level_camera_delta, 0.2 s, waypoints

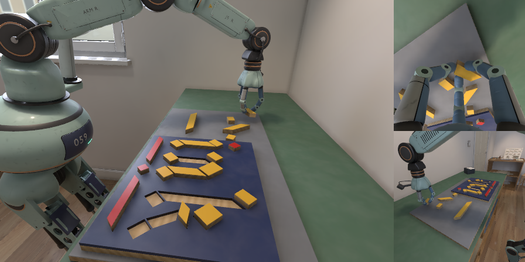R 202 265 776, 0 100 0, 40 0 -92, 20, tips 0 -15 146, 17 9 146, -17 9 146. Base. Camera 324, 1 43 90, 100 -2 0

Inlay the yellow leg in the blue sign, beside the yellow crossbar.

R481489464499488501485t500501499i494498498m505498498
